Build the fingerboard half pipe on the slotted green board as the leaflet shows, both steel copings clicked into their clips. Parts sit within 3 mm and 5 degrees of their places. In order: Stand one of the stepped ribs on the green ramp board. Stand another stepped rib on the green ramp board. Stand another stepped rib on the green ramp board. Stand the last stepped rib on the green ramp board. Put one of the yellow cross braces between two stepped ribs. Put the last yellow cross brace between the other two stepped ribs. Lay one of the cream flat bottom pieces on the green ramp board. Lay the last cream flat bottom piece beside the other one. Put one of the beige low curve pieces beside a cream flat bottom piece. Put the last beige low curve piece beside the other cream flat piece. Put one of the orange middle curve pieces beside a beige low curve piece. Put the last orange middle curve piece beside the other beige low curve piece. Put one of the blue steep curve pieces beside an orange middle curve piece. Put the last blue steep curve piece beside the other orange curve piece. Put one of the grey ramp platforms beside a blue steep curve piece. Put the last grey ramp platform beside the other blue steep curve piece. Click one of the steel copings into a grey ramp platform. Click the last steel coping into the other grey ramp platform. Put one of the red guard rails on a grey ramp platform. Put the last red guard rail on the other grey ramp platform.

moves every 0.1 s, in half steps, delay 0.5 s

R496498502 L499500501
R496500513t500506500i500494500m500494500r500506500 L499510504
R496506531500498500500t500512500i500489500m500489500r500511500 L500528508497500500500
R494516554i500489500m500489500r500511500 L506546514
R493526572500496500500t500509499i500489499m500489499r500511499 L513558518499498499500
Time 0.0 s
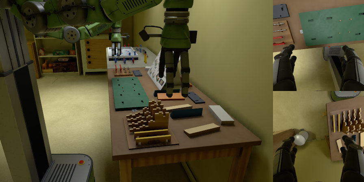C522 R523541380500600500499500600126t518426647i518574647m482574647r482426647e455494415 L466564587500600500501500400126t518574647i518426647m482426647r482574647e399527557

R494534584500496500500t500506500i500489500m500489500r500511500 L513558515
R494538587500496500500t500505500i500489500m500489500r500511500 L507546507503498500500
R494540587499494501500t500506500i500488500m500488500r500512500 L501526501
R495542582499494501500t500507500i500489500m500489500r500511500 L499508499
R495542582500494500500t500508500i500489500m500489500r500511500 L499500499
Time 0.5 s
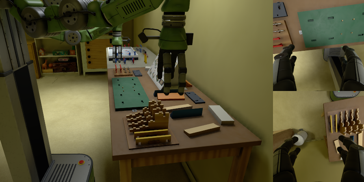C522 R522543388500600500497500600109t518438647i518562647m482562647r482437647e454498418 L467572589500600499502499400126t518574647i518426647m482426647r482574647e400531557

R495542582t500508500i500488500m500488500r500512500
R498542582501496499500t500508500i500488500m500488500r500512500
R499542584503494500500t500509500i500488500m500488500r500512500
R498540585501494501500t500509500i500488500m500488500r500512500
R498540585500496500500t500511500i500488500m500488500r500512500
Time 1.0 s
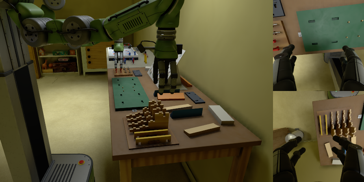C522 R522554411500600499492501600083t518447647i518546647m482546647r482454647e450511431 L469580591500600500503500400126t518574647i518426647m482426647r482574647e402536558

R499540584501496499500t500512500i500487500m500487500r500513500
R499538584503496500500t500512500i500494500m500494500r500506500
R499538584503496500500t500512500i500494500m500494500r500506500
R499538584501496499500t500512500r500504500
R499540575t500504498i500491497m500491497r500509497
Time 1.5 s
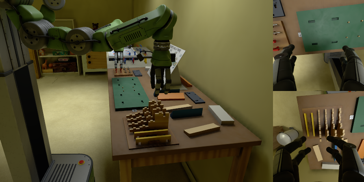C522 R522566434500600499488501599052t518461647i518529647m482529647r482471647e447521442 L469580591500600500503500400126t518574647i518426647m482426647r482574647e402537558

R498540564t500514495i500476490m500476490r500524490
R499536543t500502500i500499500m500499500r500501500
R498524517t500510497i500490496m500490496r500510496
R499510501t500497503i500513505m500510504r500489504
R497502497i500509503r500492503
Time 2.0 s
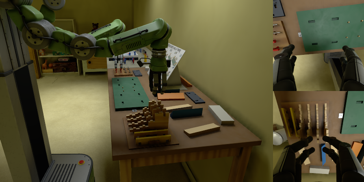C522 R522577457500600500484500599023t518479647i518518647m482518647r482482647e446528452 L469580591500600500503500400126t518574647i518426647m482426647r482574647e402537558

hold
hold
hold
Rm500501500r500499500
hold
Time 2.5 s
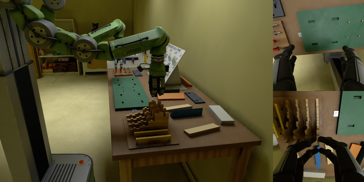C522 R522584465500600500484500599008t518486645i518510644m482510644r482490644e446531457 L469580591500600500503500400126t518574647i518426647m482426647r482574647e402537558

R496496499 L497498497
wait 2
L497498500
hold
R499502499
R500514497500498500500
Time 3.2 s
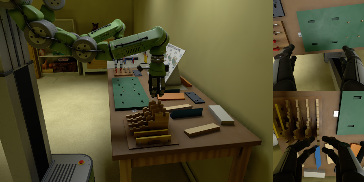C522 R522584464500600500484500599018t518483647i518517647m482517647r482483647e445532457 L469580591500600500503500400126t518574647i518426647m482426647r482574647e401537558

R500528497
R499534499
R499534499500500500500
R497528500
R496520499
R496510499
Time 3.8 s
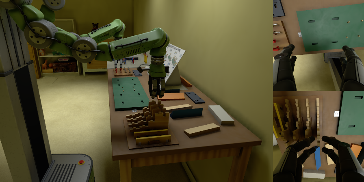C522 R522586464500600500484500599018t518483647i518517647m482517647r482483647e446532457 L469580591500600500503500400126t518574647i518426647m482426647r482574647e401537558

R499504499
R499502499500500500500
hold
L499498499
hold
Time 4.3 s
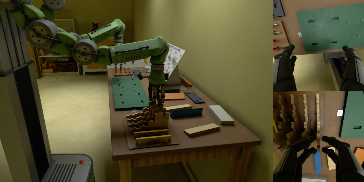C522 R522594464500600500484500599018t518483647i518517647m482517647r482483647e445534456 L469580591500600500503500400126t518574647i518426647m482426647r482574647e401537558

Rt500504500i500497500m500497500r500504500
Rt500506500i500495500m500495500r500505500
Rr500505500
Rt500506500i500495500m500495500r500506500
Rt500505500i500495500m500495500r500505500
Rt500501500i500499500m500495500r500506500
Rt500508496i500488495m500489495r500511495
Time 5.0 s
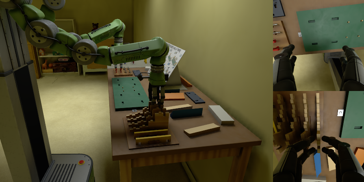C522 R522594464500600500484500599017t518484647i518517647m482516647r482484647e445534456 L469580591500600500503500400126t518574647i518426647m482426647r482574647e401536558

Rt500521488i500471483m500472483r500528483
Rt500531479i500458469m500458469r500541468
Rt500532478i500456466m500457466r500543466
Rt500531479i500457467m500457467r500542467
hold
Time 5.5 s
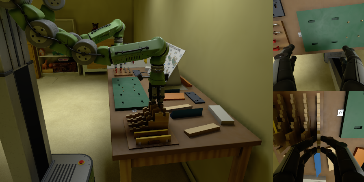C522 R522594464500600500484500599007t518490648i518512647m482511648r482490648e445534456 L469580591500600500503500400126t518574647i518426647m482426647r482574647e401536558

hold
R499488499t500530480
R499476499
R497462500
R496454504500504500500
R487450523503528500500
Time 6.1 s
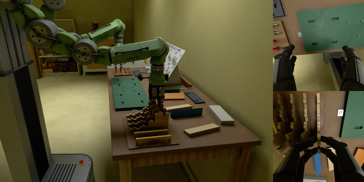C522 R522595464500600500484500599002t518493646i518510646m482510646r482492646e445534456 L469580591500600500503500400126t518574647i518426647m482426647r482574647e401536558

R479452543506554497500
R476460562507570493500
R476472570508574491500
R478482572508576491500
R479490567510576493500
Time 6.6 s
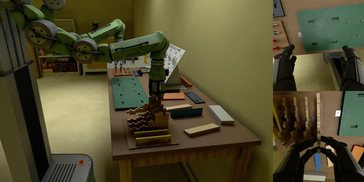C522 R522587464500600500485500599002t518492646i518510646m482510646r482492646e445533457 L469580591500600500503500400126t518574647i518426647m482426647r482574647e401536558

R479496562511578497500
R474502558511578500500
R468510555511578500500
R462520550508574500500
R458532537507564498500
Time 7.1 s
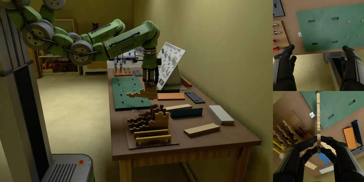C522 R517578481508600504544493589002t518492646i518510646m482510646r482492646e439537462 L469580591500600500503500400126t518574647i518426647m482426647r482574647e401536558

R460540526504548498500
R474534514501526499500
R490522502501510499500
R497510497
R500502497
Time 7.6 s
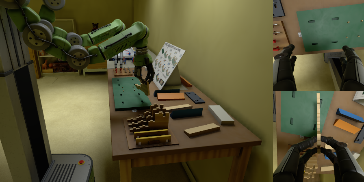C522 R511580496513599505589486543002t518492646i518510646m482510646r482492646e433543468 L469580591500600500503500400126t518574647i518426647m482426647r482574647e401536558

hold
hold
R496498499501496499500
R497502497503494497500
R497508497
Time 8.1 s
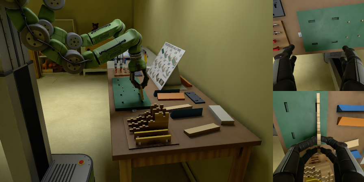C522 R505588500516599502598484514002t518492646i518510646m482510646r482492646e427548469 L469580591500600500503500400126t518574647i518426647m482426647r482574647e402536558

R497514497
R497514497
R499512499
R499508499
R499504499
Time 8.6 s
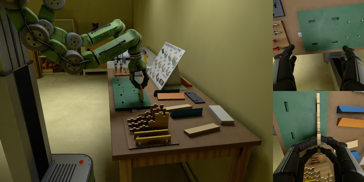C522 R505588501517599504597483517002t518492646i518510646m482510646r482492646e426548468 L469580591500600500503500400126t518574647i518426647m482426647r482574647e401536558

R494502497
R491500498
R491500498499500501500
R496498499499500504500
R503500500498500509500
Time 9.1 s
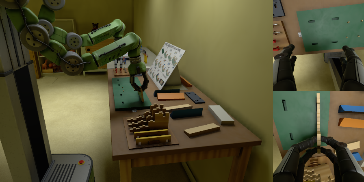C522 R505592500517599504597483517002t518492646i518510646m482510646r482492646e425549468 L469580591500600500503500400126t518574647i518426647m482426647r482574647e401536558

R508504500499500513500
R516506501498500517500
R520506502498500520500
R516500501498500514500
hold
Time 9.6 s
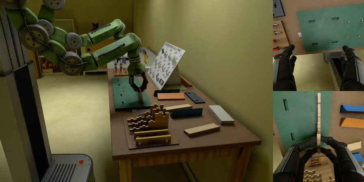C522 R504593500516599503597484517002t518492646i518510646m482510646r482492646e425550468 L469580591500600500503500400126t518574647i518426647m482426647r482574647e401536558

hold
hold
Rt500523487i500465478m500465478r500534478
Rt500508496i500487494m500487494r500513494
Rt500499500i500500501m500500501r500500501
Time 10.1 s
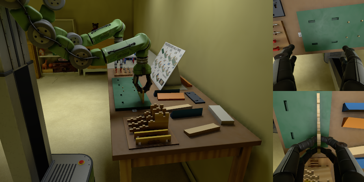C522 R508594501501600501599499517002t518492646i518510646m482510646r482492646e436542471 L469580591500600500503500400126t518574647i518426647m482426647r482574647e401536558

Rt500499500i500501500m500501500r500499500
Rt500499500i500501500m500501500r500499500
R497498497t500499499i500502499m500502499r500499499
R497488497t500495499i500505499m500504499r500495499
R499476499500498500500t500493500i500506500m500505500r500494500
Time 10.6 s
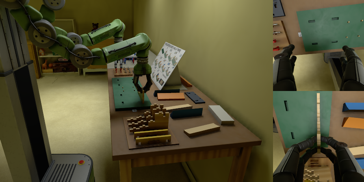C522 R507594501501600501599499517004t518491646i518511646m482510646r482491646e436542471 L469580591500600500503500400126t518574647i518426647m482426647r482574647e401536558

R501452493500488500500t500495500i500504500
R505434486500476500500t500498501i500501501m500502501
R514430470497456500500
R523438451496440502500
R530450435494428503500
R532464424493422505500
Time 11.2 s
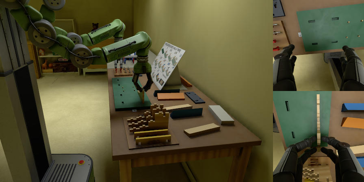C522 R508591501501600501598499518015t518486646i518516646m482515646r482486646e436541471 L469580591500600500503500400126t518574647i518426647m482426647r482574647e401536558

R533478414494418503500
R532490407499418501500
R527506400501418501500
R525520396504418501500
R521538403504422501500e509490454 Le503502500
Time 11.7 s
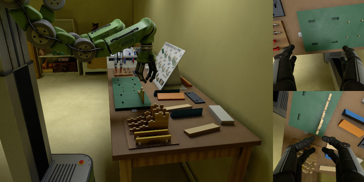C522 R513575491501600499581500558018t518484647i518517647m482517647r482483646e441533469 L469580591500600500503500400126t518574647i518426647m482426647r482574647e401536558

R515550419503432500500e507498463
R506542452501456499500e502504477
R501528484500480497500
R499512499e499508501 Le500492500
hold
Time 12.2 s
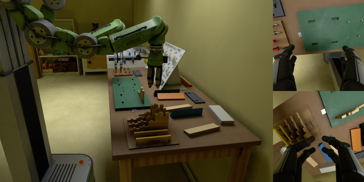C522 R521575466499600499518501598018t518484647i518517647m482517647r482483647e446528458 L469580591500600500503500400126t518574647i518426647m482426647r482574647e401536558

hold
hold
R499510499500502500500
R499524499
R499530499
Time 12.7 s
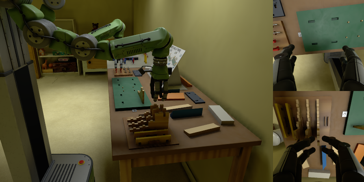C522 R524584454500600500483499599018t518484647i518517647m482517647r482483647e447529452 L469580591500600500503500400126t518574647i518426647m482426647r482574647e401536558

R499532499
R497528500
R497520500
R497512500
R499506499
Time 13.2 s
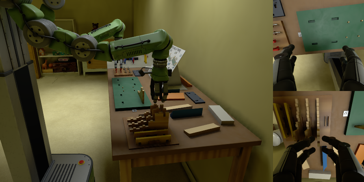C522 R524587454500600500484500599018t518484647i518517647m482517647r482483647e447530452 L469580591500600500503500400126t518574647i518426647m482426647r482574647e401536558

hold
hold
hold
Rt500505500i500495500m500495500r500505500
hold
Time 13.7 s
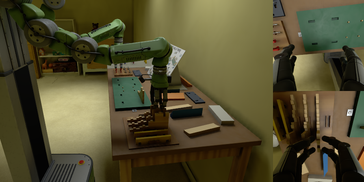C522 R524594454500600500484500599018t518484647i518517647m482517647r482483647e446532452 L469580591500600500503500400126t518574647i518426647m482426647r482574647e401536558

Rt500505500i500495500m500494500r500505500
Rt500505500i500494500m500494500r500505500
Rt500505500i500495500m500494500r500505500
Rt500499500i500499500m500499500r500505500
Rt500512494i500482491m500482491r500517492
Rt500524486i500465478m500465478r500533479
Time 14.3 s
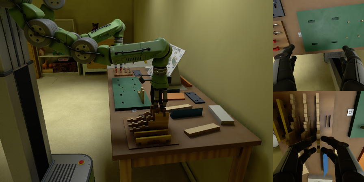C522 R524594454500600500484500599010t518488647i518514647m482513647r482487647e446532452 L469580591500600500503500400126t518574647i518426647m482426647r482574647e401536558

Rt500533478i500456466m500455464r500543466
hold
Rm500456466r500541468
Rt500530480
hold
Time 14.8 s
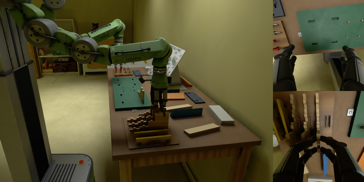C522 R524594454500600500484500599004t518490646i518510647m482510647r482490647e446532452 L469580591500600500503500400126t518574647i518426647m482426647r482574647e401536558

hold
R497488500
R497476500
R497462500
R492452503500498500500
R469440525497484500500
R440432553494468500500
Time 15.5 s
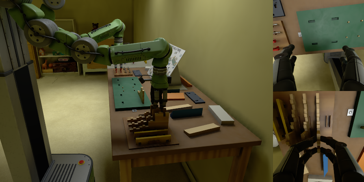C522 R524594454500600500484500599002t519492645i518510646m482509646r482491646e446532452 L469580591500600500503500400126t518574647i518426647m482426647r482574647e401536558

R418442577493454499500
R410460589492444500500
R408476597492438503500
R414488603493434502500
R425502611494432500500
